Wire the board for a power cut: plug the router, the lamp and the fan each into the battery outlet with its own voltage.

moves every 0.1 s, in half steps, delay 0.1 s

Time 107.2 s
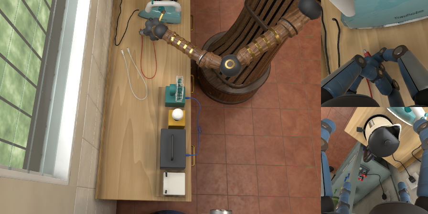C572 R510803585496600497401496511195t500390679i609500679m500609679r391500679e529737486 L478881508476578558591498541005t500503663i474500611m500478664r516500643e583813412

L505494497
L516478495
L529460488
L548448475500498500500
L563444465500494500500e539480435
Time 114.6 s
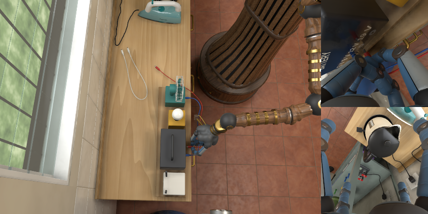C572 R511803585496600497401496511195t500390679i609500679m500609679r391500679e528737486 L540880323446579472495531595005t500502662i474500611m500477664r516500642e679805362

hold
L495496503
L492496504
L491498503
L491498503
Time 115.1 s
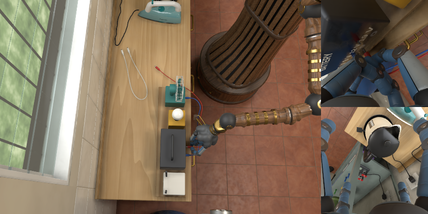C572 R511803585496600497401496511195t500390679i609500679m500609679r391500679e528737486 L539879323446579472495531595005t500502662i474500611m500477664r516500642e678805362

hold
hold
hold
hold
hold
L497498503
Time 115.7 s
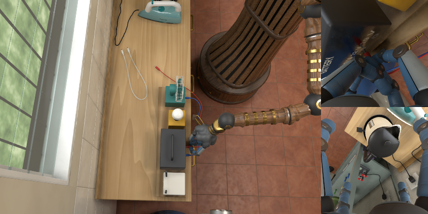C572 R511803585496600497401496511195t500390679i609500679m500609679r391500679e528737486 L538880323446579471495531595005t500502662i474500611m500477664r516500642e677805362

hold
L495496503
L495496503
L494496505
hold
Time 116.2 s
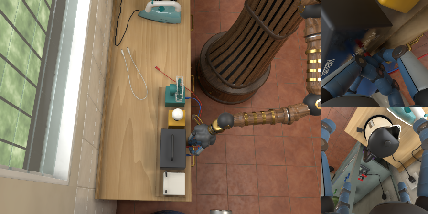C572 R511803585496600497401496511195t500390679i609500679m500609679r391500679e528737486 L537880323446579472495531595005t500502662i474500611m500477664r516500642e676805362

L497498503
hold
hold
hold
L495496503
L491496503
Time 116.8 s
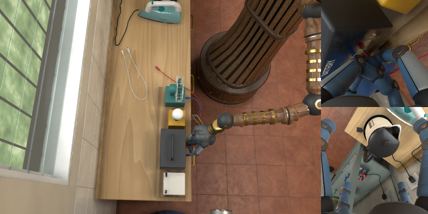C572 R511803585496600497401496511195t500390679i609500679m500609679r391500679e528737486 L536880324446579471495531595005t500502662i474500611m500477664r516500642e676805362

L491498503
L489498503500500500500
L489498503
L486496504
hold
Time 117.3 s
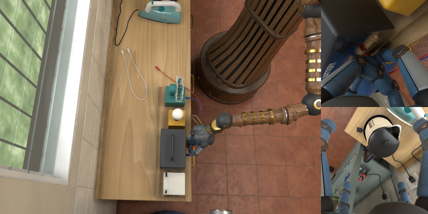C572 R511803585496600497401496511195t500390679i609500679m500609679r391500679e528737486 L535880323447580471495531595005t500502661i474500611m499477664r516500642e674805362

hold
hold
hold
L501498503
L505498504
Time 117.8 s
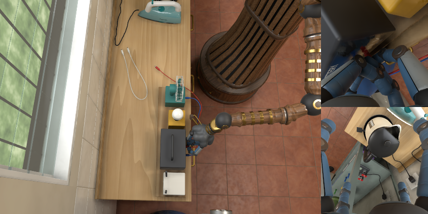C572 R511803585496600497401496511195t500390679i609500679m500609679r391500679e528737486 L534880324447580471495531595005t500502661i474500611m499477664r516500642e673805362

L505498504
hold
hold
Lt500520514m500495499
Lt500510503
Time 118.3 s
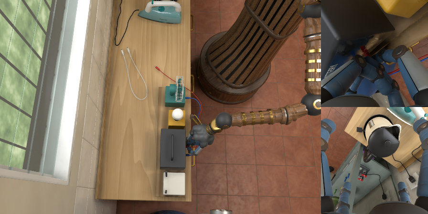C572 R511803585496600497401496511195t500390679i609500679m500609679r391500679e528737486 L535880324446579472495531595005t500501662i474500611m499477665r516500642e674806362

Lt500509503m500489506
Lt500510502m501495505r507500491
Lt500508504m501503502
Lt500503503m500506501
Lt500498501m500506501
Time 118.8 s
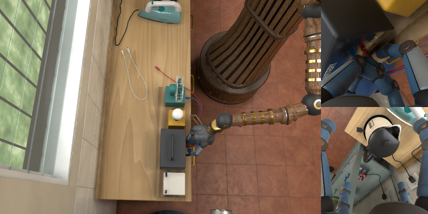C572 R511803585496600497401496511195t500390679i609500679m500609679r391500679e528737486 L535880324446579472495531595029t500519670i474500611m500471668r516500642e674806362

Lt500497499m500504501
Lt500498498m500502502
Lt500500499m500502502
Lt500500498m500503501
Lt500499498m500503501
L503496503m500502502
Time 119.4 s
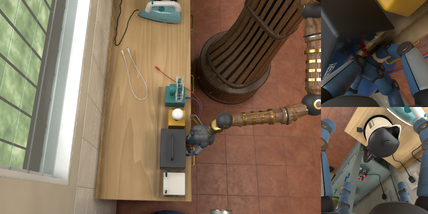C572 R511803585496600497401496511195t500390679i609500679m500609679r391500679e528737486 L535880324446579471495531595020t500517669i474500611m500477671r516500642e675805362

L511484504t500498497m500500502
L519472506m500497503e514480494
L526470523m500493504
L528476544t500499499m500493504
L525482573504504499500m500494504
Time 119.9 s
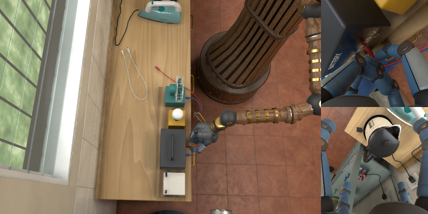C572 R511803585496600497401496511195t500390679i609500679m500609679r391500679e528737486 L540875327446579471495531595022t500514665i474500611m500472676r516500642e679803361

L522480591508508501500e529500503
L515480597511510504500m500498501e524498503
L510478600512512502500t500500501e518500504
L508478601512512502500e510502503
L505478602512510502500t500501501e504504501
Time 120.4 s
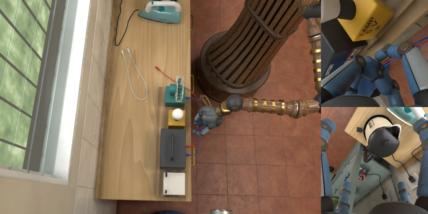C572 R511803585496600497401496511195t500390679i609500679m500609679r391500679e528737486 L544869352443580482502523597026t500513665i474500611m500468679r516500642e688804363

L502478601512510502500t500501501e497506501
L500478601512510502500t500501501e494504500
L499476602510510501500t500501502e487506500
L497478602510510501500e483508501
L495478601510510501500t500501502e479508500
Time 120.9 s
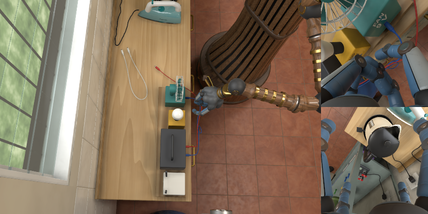C572 R511803585496600497401496511195t500390679i609500679m500609679r391500679e528737486 L544864380440580495510514598027t500515667i474500611m500468679r516500642e689806363

L493478601510510501500t500501502e473510500
L493478603510510501500t500501502e466512500
L491480600510510501500t500499500e465512499
L492482592510510501500t500499498e462510501
L491484581508508501500t500500499
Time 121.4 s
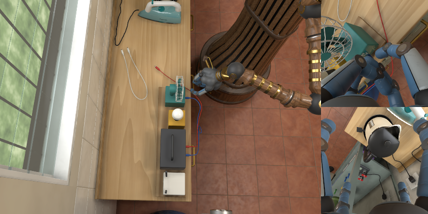C572 R511803585496600497401496511195t500390679i609500679m500609679r391500679e529737486 L542858407439579507519505598028t500515669i474500611m500468679r516500642e682809364

L492488567506506500500t500501499
L494492551504504499500t500500498
L497494529t500499498
Lt500498498
Lt500498498
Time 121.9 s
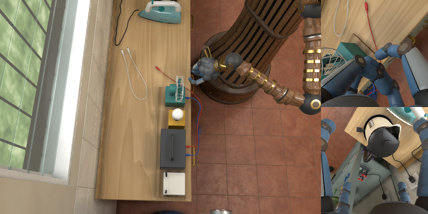C572 R510803585496600497401496511195t500390679i609500679m500609679r391500679e529737486 L540856420440579513522501597028t500515667i474500611m500468679r516500642e674812364

hold
L501498504t500507497i514500534m500489496r485500518
L498496520501502503500t500508498i578500574m500495489r416500545
L494492540503504503500i658500553m500500485r343500513e480506502
L490490560i658500512m500506489r363500488e461508502
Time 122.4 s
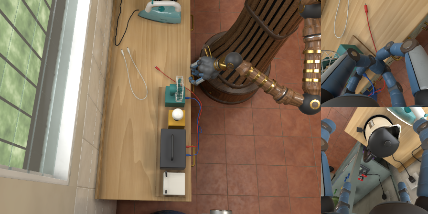C572 R511803585496600497401496511195t500390679i609500679m500609679r391500679e529737486 L539856423439578514523500597037t500520663i511500669m500463671r468500682e674812365

L488490570m500510495e445514508
L484494570m500511499r474500482e443520509
L483496562t500506500m500506500e444518512
L486500550t500505499i503500497m500506499e455514511
L489504534t500499500
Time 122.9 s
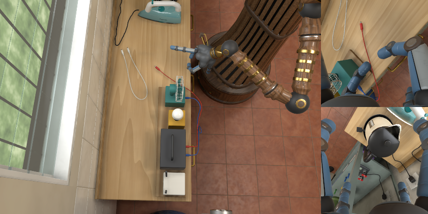C572 R510803585496600497401496511195t500390679i609500679m500609679r391500679e529737486 L535854439439578515524500597029t500524663i645500658m500475663r354500657e661816367

L494504519t500495499m500502498r501500501
Lt500492497i499500501m500506496r505500505
Lt500499500i503500497m500501500r499500500
L502498501t500498498i501500499m500505498r503500502
Lt500503502i504500496m500498503r498500498
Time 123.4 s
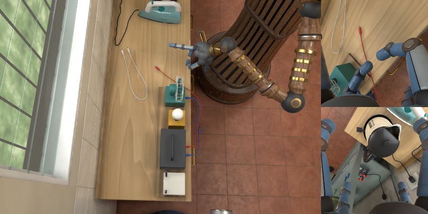C572 R511803585496600497401496511195t500390679i609500679m500609679r391500679e528737486 L534855443439578515524500597019t500519662i643500660m500481661r355500659e656818368

Lm500498502r497500497
Lr495500496
Li497500503r503500503
Li493500506r509500508
Li488500509r512500509
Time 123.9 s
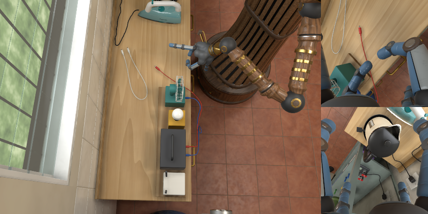C572 R511803585496600497401496511195t500390679i609500679m500609679r391500679e528737486 L534855443439578515524500597022t500521663i641500662m500479663r358500662e656818368

Li488500509r512500509
Li487500508r513500508
Li487500508r513500508
Li487500507r513500507
Li486500507r514500507
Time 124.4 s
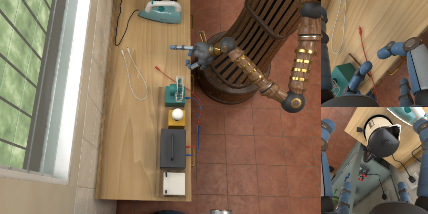C572 R511803585496600497401496511195t500390679i609500679m500609679r391500679e528737486 L534855443439578515524500597023t500521663i622500675m500479663r380500676e656818368

Li486500506r511500505
Li486500506r508500503
Li486500505
Li486500504r504500501
Li485500504r505500501 B503503495
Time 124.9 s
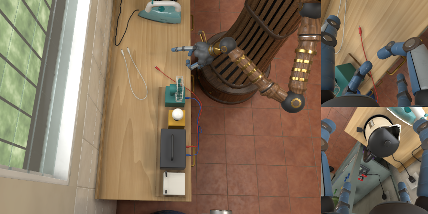C572 R511803585496600497401496511195t500390679i609500679m500609679r391500679e528737486 L534855443439578515524500597023t500521663i600500685m500479663r394500683e656818368

Li485500503r506500501 B511511481
Li485500503r506500501 B522522463
Li485500502r507500501 B530529451
Li485500501r507500501 B532530449
Li485500501r507500501 B528526456
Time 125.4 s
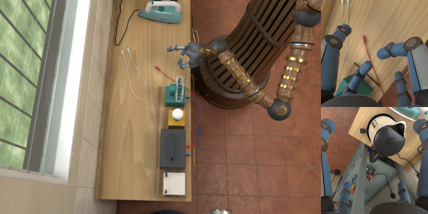C572 R515803588496600497403496523195t500390679i609500679m500609679r391500679e523737486 L521855444441578522535500594022t500521664i577500689m500479663r404500684e638818357

Li485500500r507500501 B518518470
Li485500500r506500501
Li485500499r505500500
Li485500498r504500500
Li485500498r504500500
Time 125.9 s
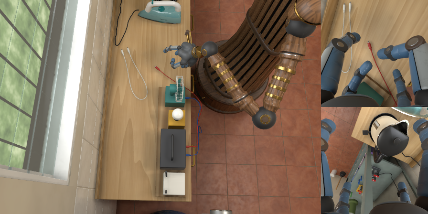C572 R519803589495600498405496530195t500390679i609500679m500609679r391500679e516736488 L514855445443578526542500591023t500521663i554500689m500479663r414500685e620818348

Li486500497r504500500
Li486500497r504500500
Li486500496r504500499
Li486500496r504500499
Li486500495r504500499
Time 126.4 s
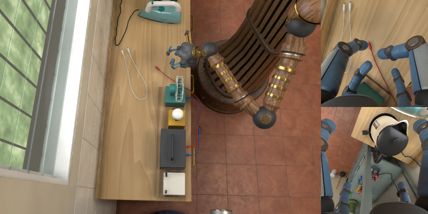C572 R518803588495600498405496530195t500390679i609500679m500609679r391500679e517737487 L514855444443578526542500591023t500522663i531500684m500479663r420500685e620818348

Li487500495r505500499
Li487500494r505500499
Li487500494r514500500
Li487500493r507500502
Li488500493r514500499
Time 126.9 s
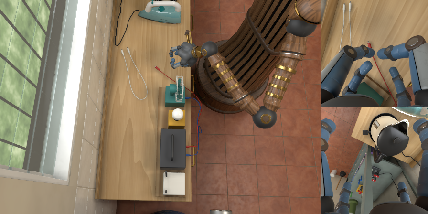C572 R518803589495600498405496530195t500390679i609500679m500609679r391500679e517737488 L514855444443578526542500591023t500522663i511500676m500479663r432500684e620818348

Li488500492r514500499
Li489500492r514500498
Li489500491r514500498
Li489500491r514500497
Li490500491r514500497
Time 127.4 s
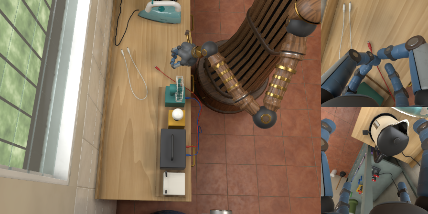C572 R518803589495600498405496530195t500390679i609500679m500609679r391500679e517737488 L514855444443578526542500591023t500522663i493500664m500479663r451500682e620818348

Li490500490r513500496
Li491500490r513500496
Li491500490r513500495
Li493500490r513500495
Li495500492r512500494
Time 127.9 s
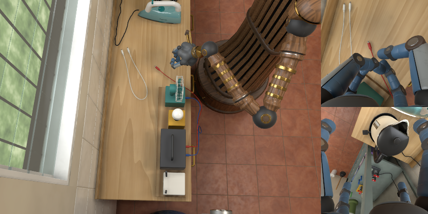C572 R518803589495600498405496530195t500390679i609500679m500609679r391500679e517737488 L514855444443578526542500591023t500522663i478500649m500479663r472500676e620818348

Li497500494r512500494
L502498501i498500495r512500493
Li499500495r511500493
Li499500495r511500492
L502500501i499500495r511500492
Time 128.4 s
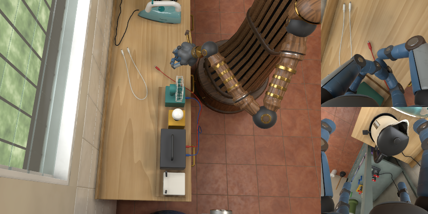C572 R518803589495600498405496530195t500390679i609500679m500609679r391500679e517737488 L514855444443578526542500591023t500521663i475500639m500479663r488500667e620818348

Li498500494r511500492
Li498500494r510500492
L494508494i498500494r510500492
L483522486i498500494r510500492
L475538488i499500494r510500491
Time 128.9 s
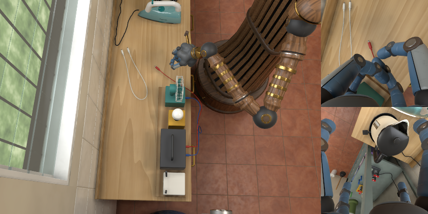C572 R518803589495600498405496530195t500390679i609500679m500609679r391500679e517737488 L513857443443578526542500591023t500522663i474500630m500479663r496500660e621818348

L467552492i499500495r509500491e494518513
L467554485i500500495r509500491e495514509
L474544471i500500495r508500491e506506502
L481534469i500500495r508500492e508504501
L484528478i500500495r508500493e503506503
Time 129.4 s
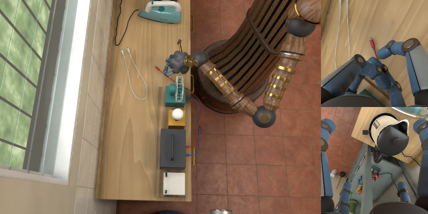C572 R518803589495600498405496530195t500390679i609500679m500609679r391500679e517737488 L504870437443578526542500591023t500522663i473500620m500479663r506500650e621821350

L490518491i501500496r507500493e499506504
Li501500497r507500493
Li501500498r507500493
Lr507500493
Lr507500493
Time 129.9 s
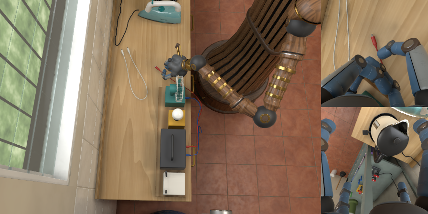C572 R518803589495600498405496530195t500390679i609500679m500609679r391500679e517737488 L503873435443578526542500591023t500521663i473500612m500479663r513500644e622822350

L488510505500498500500r507500492
L471528512r507500492
L461538517r507500492
L459540516r507500491e463514524
L470536514e471512520
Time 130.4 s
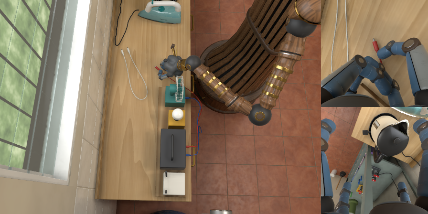C572 R518803589495600498405496530195t500390679i609500679m500609679r391500679e517737488 L496879438443578526541500591023t500521663i474500611m500479663r516500643e618825353

L483532514e481514519
L491528510
L496522507
L498514506
L499508504
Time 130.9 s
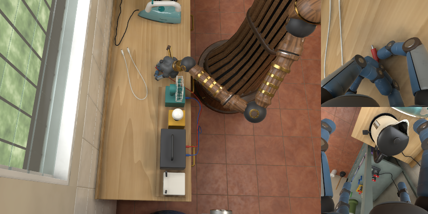C572 R518803589495600498405496530195t500390679i609500679m500609679r391500679e517737488 L491888440443578526541500591023t500521663i474500611m500479663r516500642e613829358

hold
hold
hold
hold
hold
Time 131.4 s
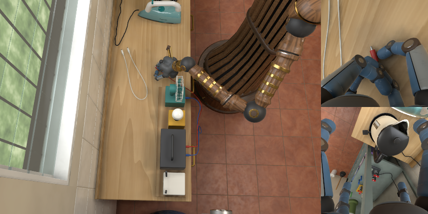C572 R518803589495600498405496530195t500390679i609500679m500609679r391500679e517737488 L491888441443578526541500591023t500522663i474500611m500479663r516500642e613830358

hold
L502498501
L502496501
hold
L502496501
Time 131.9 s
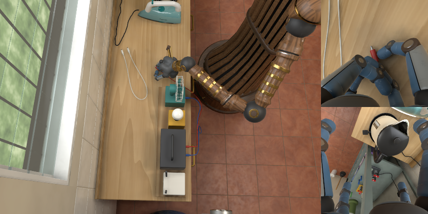C572 R518803589495600498405496530195t500390679i609500679m500609679r391500679e517737488 L491888441443578526541500591023t500522663i474500611m500479663r516500642e613830358

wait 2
Lt500492502m500506500
Lt500492504
Lt500485494m500510493
Lt500483489m500510492
Lt500483488m500510492
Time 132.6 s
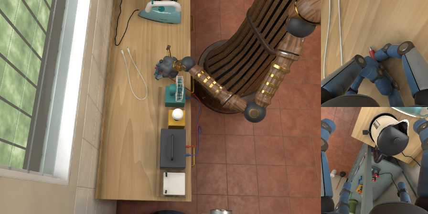C572 R518803589495600498405496530195t500390679i609500679m500609679r391500679e517737488 L491888441443578526541500591007t500512664i474500611m500485661r516500642e613829358

Lt500484488m501510492
Lt500484488
Lt500484488
Lt500484488
Lt500484487
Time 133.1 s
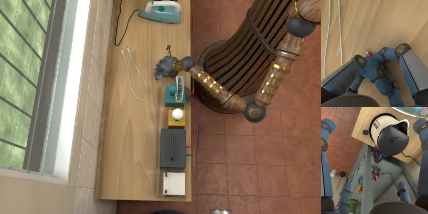C572 R518803589495600498405496530195t500390679i609500679m500609679r391500679e517737488 L491887441443578526541500591005t500505663i474500611m498481663r516500642e613829358

hold
hold
L501504498
L501508498
L501510498497500495500
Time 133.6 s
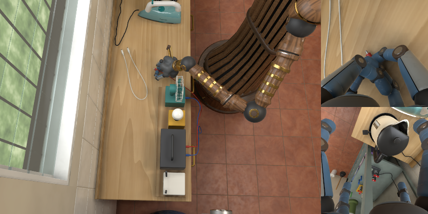C572 R518803589495600498405496530195t500390679i609500679m500609679r391500679e517737488 L491887441443578526541500591005t500504664i474500611m498479663r516500642e613829358

L503512499496500492500
L503512499499498497500
L503510497503498505500
L503510497503500505500
hold
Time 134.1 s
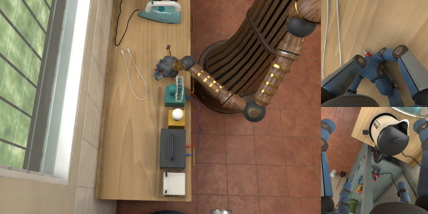C572 R518803589495600498405496530195t500390679i609500679m500609679r391500679e517737488 L492888441443578525541500591005t500503663i474500611m501478663r516500642e614830358

hold
hold
L501510498497500495500
L501510496497500491500e475482498
L503510497501500496500e492492498
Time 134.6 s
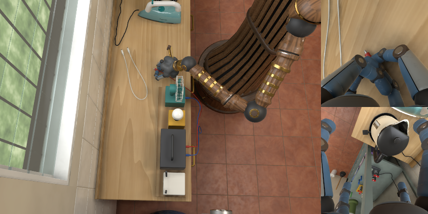C572 R518803589495600498405496530195t500390679i609500679m500609679r391500679e517737488 L492888441443578525541501591005t500502663i474500611m501478663r516500642e613830358

L503508497503500505500
L503502497
L501494498
L500488500
L501482503
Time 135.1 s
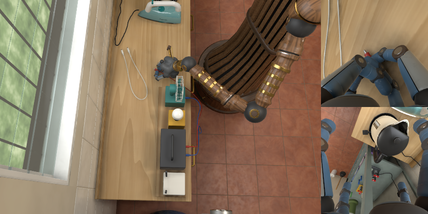C572 R518803589495600498405496530195t500390679i609500679m500609679r391500679e517737488 L492888440443578525541501591005t500503663i474500611m501478664r516500642e614829358

L503478505
L503476505
L502476507e489486496
L500478506
L501486504
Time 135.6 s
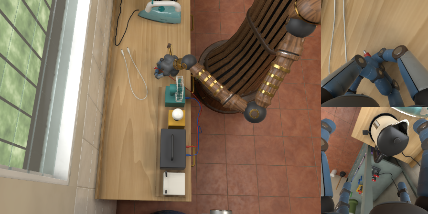C572 R518803589495600498405496530195t500390679i609500679m500609679r391500679e517737488 L492882441443578525541500591005t500502663i474500611m501478664r516500642e613827357

L501494503
hold
hold
hold
hold
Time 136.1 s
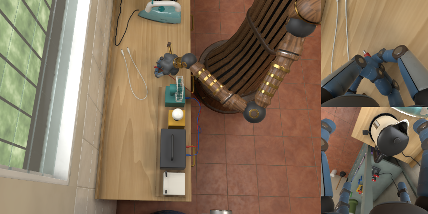C572 R518803589495600498405496530195t500390679i609500679m500609679r391500679e517737488 L492881441443578525541500591004t500501663i474500611m501478664r516500642e612826357

L513486506499500497500
L526472510497500495500
L541464511497502491500e490474486
L551462510495502488500e486466483
L558464508494502486500e488464484
